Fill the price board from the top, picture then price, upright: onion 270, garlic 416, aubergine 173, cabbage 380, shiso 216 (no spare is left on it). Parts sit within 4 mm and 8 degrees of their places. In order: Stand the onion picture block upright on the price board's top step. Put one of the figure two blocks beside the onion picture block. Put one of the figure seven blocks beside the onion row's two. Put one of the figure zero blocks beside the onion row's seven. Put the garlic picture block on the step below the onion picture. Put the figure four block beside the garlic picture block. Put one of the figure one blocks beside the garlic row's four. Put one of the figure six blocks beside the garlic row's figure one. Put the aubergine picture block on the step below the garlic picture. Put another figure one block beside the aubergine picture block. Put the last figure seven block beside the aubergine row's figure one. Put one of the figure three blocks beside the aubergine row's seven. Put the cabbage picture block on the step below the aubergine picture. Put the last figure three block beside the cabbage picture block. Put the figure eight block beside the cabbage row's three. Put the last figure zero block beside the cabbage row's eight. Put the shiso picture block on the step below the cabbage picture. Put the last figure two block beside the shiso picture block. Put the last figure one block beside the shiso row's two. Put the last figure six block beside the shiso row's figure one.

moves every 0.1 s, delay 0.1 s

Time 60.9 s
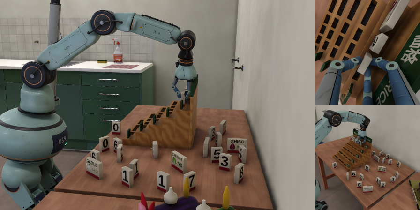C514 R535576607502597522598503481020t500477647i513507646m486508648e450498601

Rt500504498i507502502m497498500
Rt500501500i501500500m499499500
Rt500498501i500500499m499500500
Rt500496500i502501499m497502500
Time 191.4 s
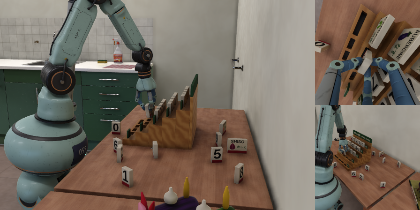C514 R495595628512599507597489479017t500478646i512507645m488507645e441468591

R503506501504498501500
R503507500
R500507499
R498506499
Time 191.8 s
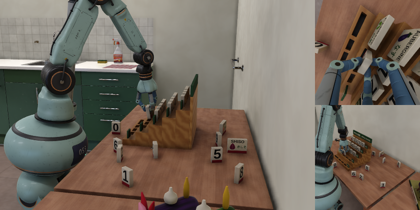C514 R496598628511599511598491480017t500478646i512507645m488507645e443469591

R497505498
R497504497
R498504498500500501500
R501505501498500503500
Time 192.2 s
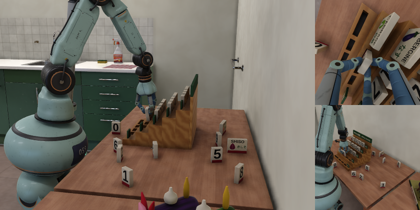C514 R495600628511599511598491480017t500478646i512507645m488507645e444469592

R503506503495501505500
R504506503494501507500
R505505503495500508500
R504504502497500506500
